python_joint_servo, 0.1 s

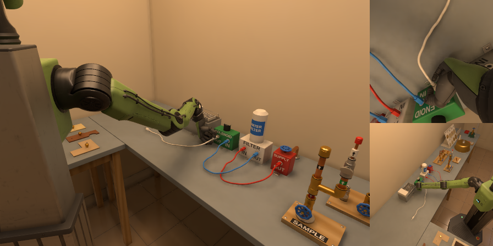R joints 35 41 48 -92 -75, 404 -647 43, -55 -75 -36, 32 20 -92, 11, tips 18 29 106, 17 65 108, 6 43 74, -10 41 66. Torso joints 662. Base. Camera -531 -313 567, 90 -17 -40, -18 -98 0
arm.servo_j([0.610, 0.717, 0.845, -1.601, -1.315])
arm.gripper.move(0.011)
arm.move_thumb(0.018, 0.029, 0.106)
arm.move_index(0.017, 0.065, 0.108)
arm.move_middle(0.006, 0.043, 0.074)
arm.move_ring(-0.010, 0.041, 0.066)
torso.move(0.662)
base.move(0.000, 0.000, 0.000)

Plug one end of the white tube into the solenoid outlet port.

arm.servo_j([0.610, 0.717, 0.845, -1.600, -1.316])
arm.gripper.move(0.006)
arm.move_thumb(0.018, 0.034, 0.106)
arm.move_index(0.018, 0.060, 0.108)
arm.move_middle(0.006, 0.044, 0.074)
